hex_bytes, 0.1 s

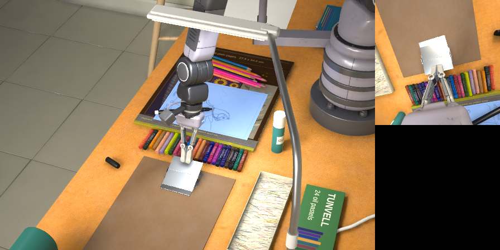R -24 929 1012, -10 96 -25, -93 0 37, 0. Camera 978, -2 64 77, 100 2 0

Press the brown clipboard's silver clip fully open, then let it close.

7FD7E07AA80080080090B
